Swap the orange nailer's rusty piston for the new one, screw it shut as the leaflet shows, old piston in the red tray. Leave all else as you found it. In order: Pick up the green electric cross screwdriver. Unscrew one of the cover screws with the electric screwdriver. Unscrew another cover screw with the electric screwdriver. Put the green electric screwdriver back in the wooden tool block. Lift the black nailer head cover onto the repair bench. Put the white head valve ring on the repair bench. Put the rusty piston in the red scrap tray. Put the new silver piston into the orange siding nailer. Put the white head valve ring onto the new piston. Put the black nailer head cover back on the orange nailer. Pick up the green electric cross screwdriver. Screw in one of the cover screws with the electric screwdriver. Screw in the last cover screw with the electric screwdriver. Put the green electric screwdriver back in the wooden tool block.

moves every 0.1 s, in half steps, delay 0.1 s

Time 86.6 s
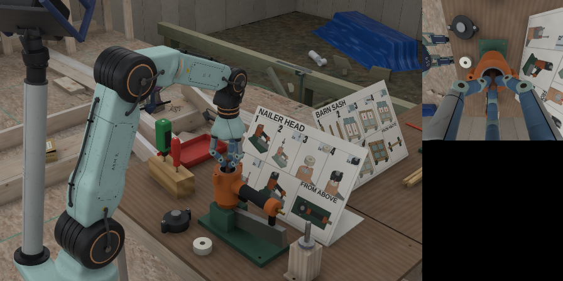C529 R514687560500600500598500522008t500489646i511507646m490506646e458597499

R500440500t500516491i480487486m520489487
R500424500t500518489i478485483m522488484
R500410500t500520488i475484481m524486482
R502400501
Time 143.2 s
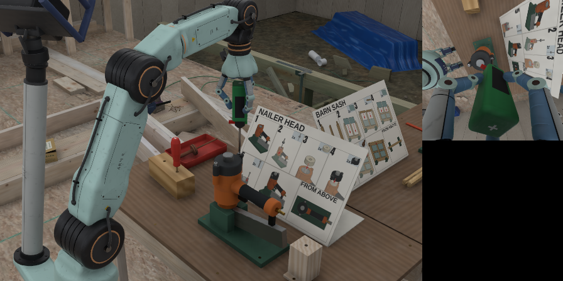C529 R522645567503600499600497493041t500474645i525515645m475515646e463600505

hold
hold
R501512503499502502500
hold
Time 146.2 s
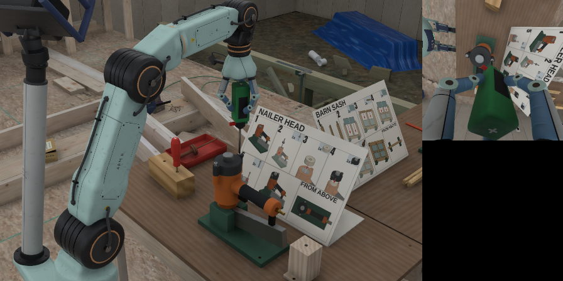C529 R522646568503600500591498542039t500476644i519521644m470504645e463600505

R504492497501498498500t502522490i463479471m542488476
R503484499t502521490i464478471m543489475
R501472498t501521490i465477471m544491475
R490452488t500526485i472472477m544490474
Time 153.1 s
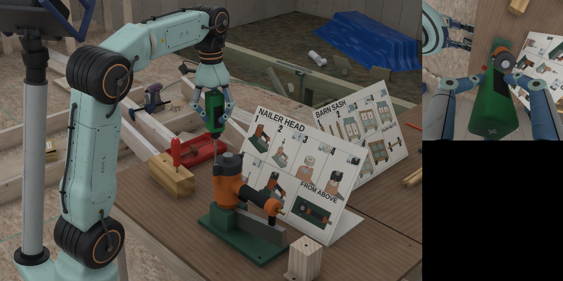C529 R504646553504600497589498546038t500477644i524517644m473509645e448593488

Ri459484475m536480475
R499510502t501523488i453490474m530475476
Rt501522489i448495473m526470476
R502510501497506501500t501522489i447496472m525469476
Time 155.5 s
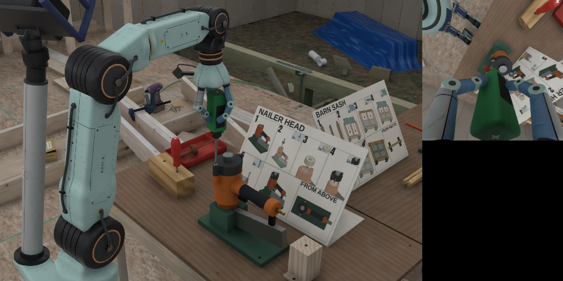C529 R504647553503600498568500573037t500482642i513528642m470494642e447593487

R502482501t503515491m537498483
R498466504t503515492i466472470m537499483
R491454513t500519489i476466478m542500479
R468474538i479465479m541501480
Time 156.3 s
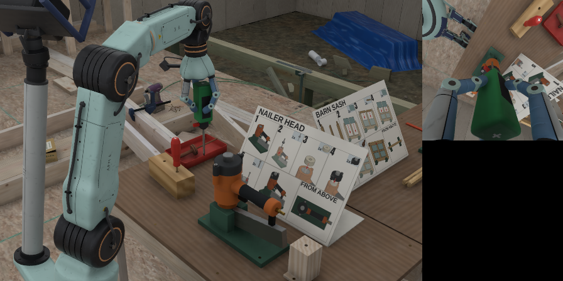C529 R493647568504600498568498573036t500482642i513526644m471493642e450594492

R439544579t500516491i478470481
R439544579t500518490i477470480m538502483
R438544581t500519489i476470478m539502482
R438544581502498501500
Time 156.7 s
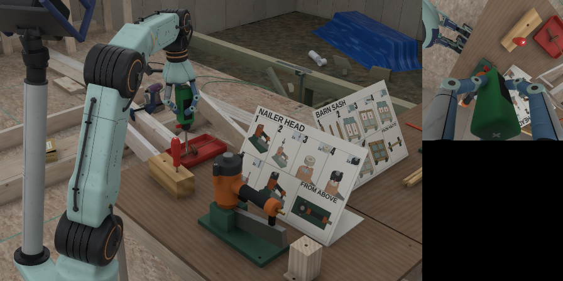C529 R480657586505600498568499574036t500481642i514526644m471493642e452596502

R439544582
R439544582
R441544582
R453544586501498503500
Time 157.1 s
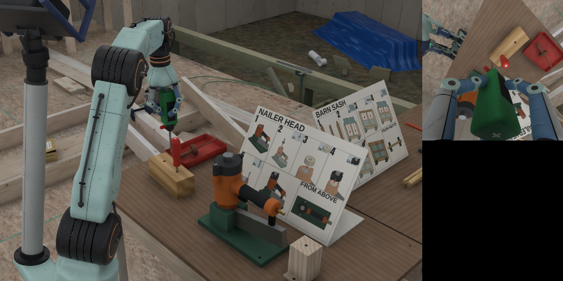C529 R466667604505600498567498574036t500481642i514526644m471493642e452602517

R466542590t500518490i475471479m538502483
R484540590
R498536581
R503540553
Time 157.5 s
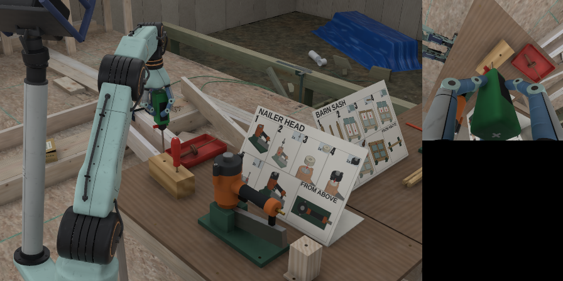C529 R460675621504600498566499575036t500481642i513526644m471493642e450613536

R505544522
R502532505
R502516501
R500506500
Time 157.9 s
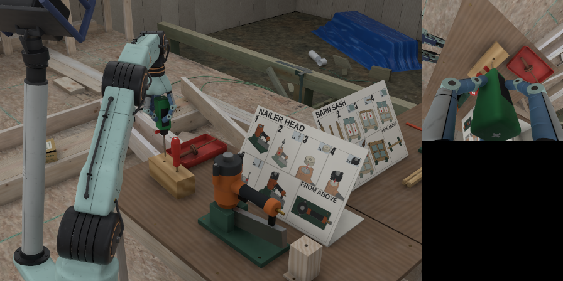C529 R460684628503600498566499575036t500481642i513526644m471493642e450620543

R501500498503500499500
Ri475472479m537502484
hold
R500500500
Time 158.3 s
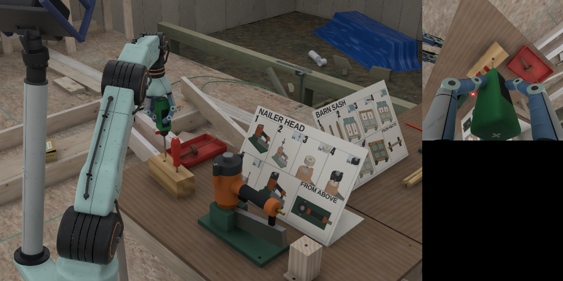C529 R460684628504600499566498575036t500482642i513526644m471493642e450619542

R499504502502500501500
R497506501
R497508501504500502500
R497508501
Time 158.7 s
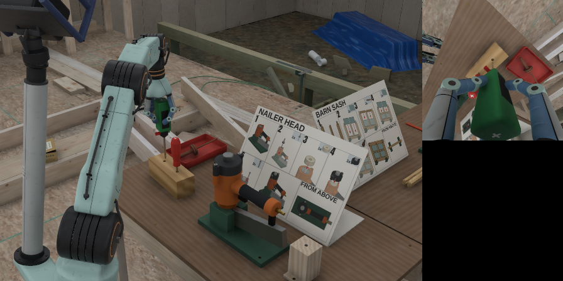C529 R460685628503600500566498575036t500482642i513527644m471493642e450619542

R500508500t500517491i476472480m536502485
R498510499
R498510499
R500508500
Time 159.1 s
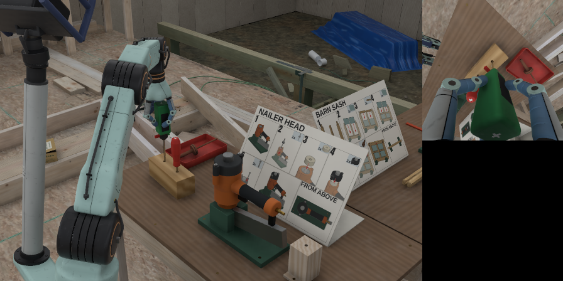C529 R459688628502600501566497575036t500482642i513527644m471493642e450619541

R500508500
R500506500t500516491i476473480m535503486
hold
hold
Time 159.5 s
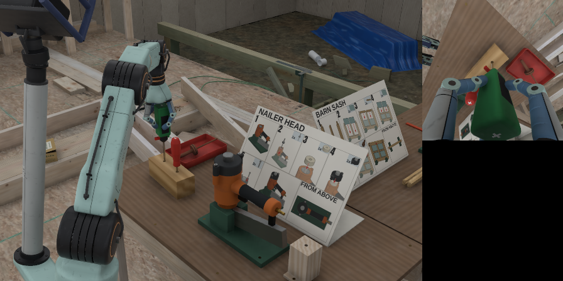C529 R459690629502600501566497575036t500482642i513527644m471493642e450619542

R500500500
R500508500
R500520500
R501536498
R501546498
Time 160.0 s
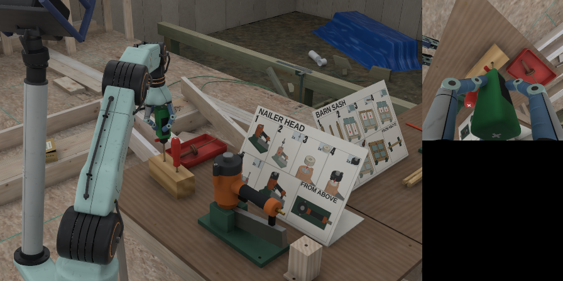C529 R459692629502600501566498575036t500482642i513527644m471493642e450619542

R500542500
R500532500
R500520500
R501512498
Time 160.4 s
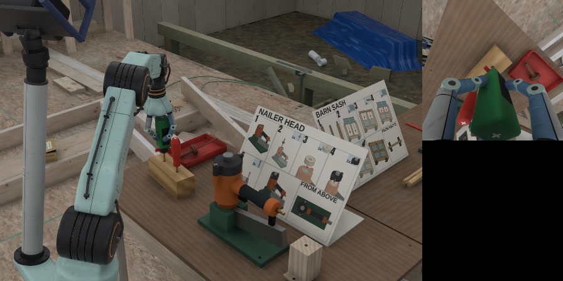C529 R459702629502600501566498575036t500482642i513527644m471493642e451621543

R501506498
hold
hold
Rt501516491i475474480
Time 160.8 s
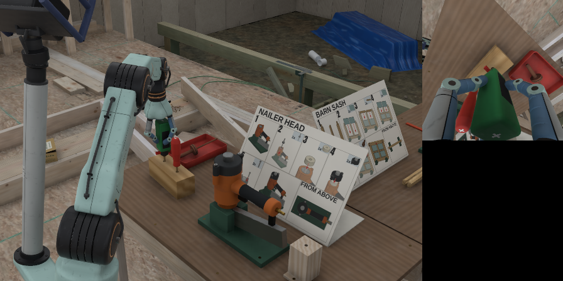C529 R459704628502600501566498575036t500482642i513527644m471493642e451621543

R500498500t500512493i480480486m528499489
R500498500502500501500t500504498i493493497m509499498
R502498501t500499500i501500500m499501500
R506498501t500497500i503501500m498502500
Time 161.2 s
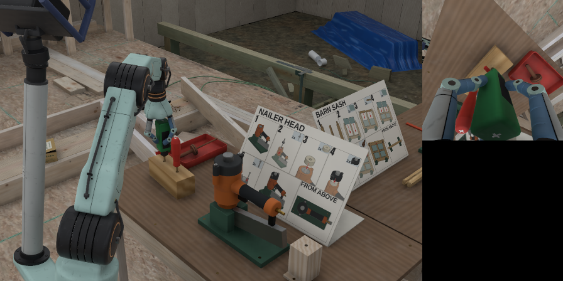C529 R459704628502600502566497575037t500481642i512528643m470492642e451621543

R506496501t500495500i505502500m497503500
R506488501t500482503i515504501m491516503
R504474500t500478503i518499502m491524504
R503450499499500502500t500483503i514497502m496522504
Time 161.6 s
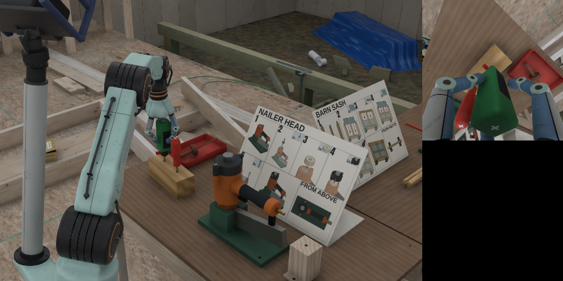C529 R461702629502600502566497575053t500469644i522530645m464501644e451621543

R502428501t500494501i508494501m501513502
R504414502496500503500i504493501m503506501
R503406499m502503500
R501408489i502497500
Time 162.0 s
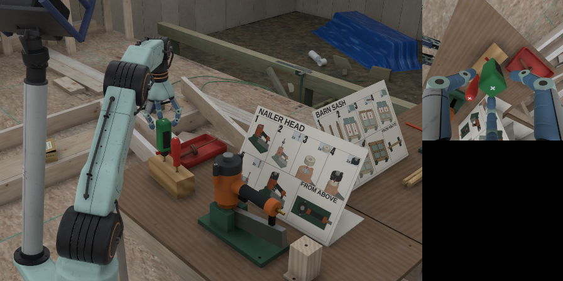C529 R461685629500600501566499575066t500458646i534523646m463519647e451619542

R496412476m501501500
R492432449i501499500
R485452426
R485464421
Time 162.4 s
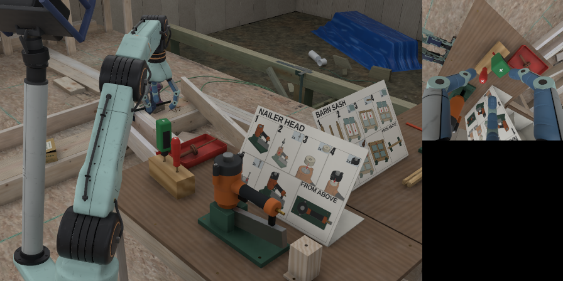C529 R461669623500600501566499575066t500459646i535521646m464520646e450614536

R486470433
R492480454
R495488473
R497494487
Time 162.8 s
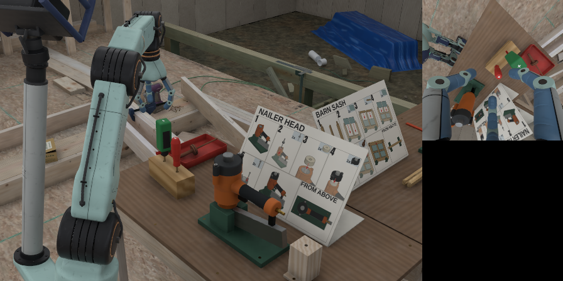C529 R458662607500600501566499575066t500459646i536520646m465520646e450604521

hold
hold
hold
hold
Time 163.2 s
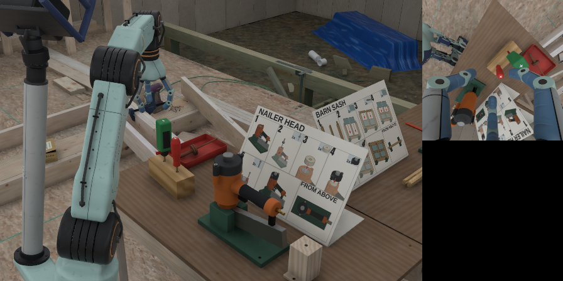C529 R457662607500600501566499575066t500459646i536520646m465520646e450603520

hold
hold
hold
hold
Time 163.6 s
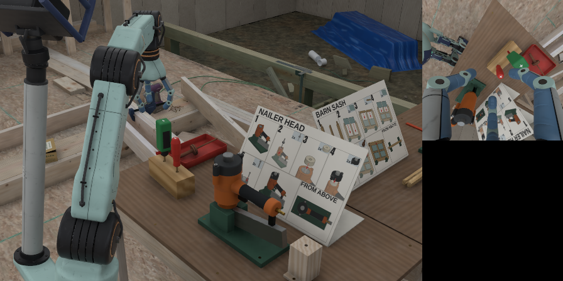C529 R458662607500600500566500575066t500459646i536520646m465520646e450603520

done
